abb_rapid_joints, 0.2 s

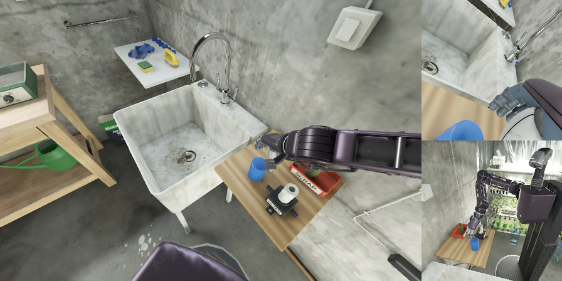R joints 108 22 -116 120 -122 45 -113, 429 66 137, 1 -2 -100, 66 75 0, 70, tips 12 -2 105, 18 80 106, 4 81 106, -11 81 102, -23 79 90. Torso joints 712. Base. Camera 114 43 548, 52 37 -77, 58 -82 0
MoveAbsJ [107.7,21.7,-115.8,120.0,-122.3,44.9,-113.3], vmax, fine, tool0;
g_MoveTo 70.1;
Set_thumb [12.2,-2.0,104.6];
Set_index [17.9,80.3,105.6];
Set_middle [3.7,81.0,105.8];
Set_ring [-10.8,81.0,102.2];
Set_little [-22.7,78.8,90.2];
Set_torso [712.1];
Set_base [0.0,0.0,0.0];

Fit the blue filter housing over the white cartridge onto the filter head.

MoveAbsJ [106.7,20.1,-115.5,117.1,-121.0,43.1,-114.9], vmax, fine, tool0;
g_MoveTo 69.7;
Set_thumb [12.3,-2.0,104.6];
Set_index [17.9,80.5,105.5];
Set_middle [3.8,81.2,105.8];
Set_ring [-10.8,81.2,102.2];
Set_little [-23.3,80.9,89.4];
